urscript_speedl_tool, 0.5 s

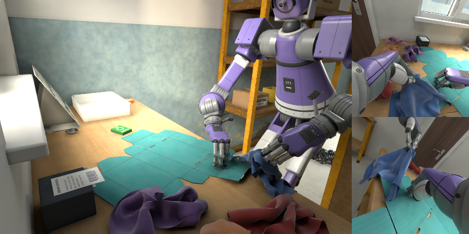R 168 400 676, 3 94 -35, 7 -35 -94, 0, tips 14 53 120, 23 46 124, 3 51 125, -13 51 122. L 262 297 560, -43 76 49, 75 0 66, 0, tips 16 -39 125, 22 -51 126, 4 -52 124, -12 -47 122. Base. Camera 1155, 1 33 94, 100 -2 0

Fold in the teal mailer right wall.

speedl(in_tool([0.000, 0.000, 0.000, 0.00, 0.00, 0.00]), a=5) # right
rq_move(255) # right
set_thumb([0.000, 0.000, 0.000]) # right
set_index([0.000, 0.000, 0.000]) # right
set_middle([0.000, 0.000, 0.000]) # right
set_ring([0.000, 0.000, 0.000]) # right
speedl(in_tool([0.000, 0.000, -0.025, 0.00, 0.00, 0.00]), a=5) # left
rq_move(255) # left
set_thumb([0.000, 0.000, 0.000]) # left
set_index([0.000, 0.000, 0.000]) # left
set_middle([0.000, 0.000, 0.000]) # left
set_ring([0.000, 0.000, 0.000]) # left
set_base([0.000, 0.000, 0.000])
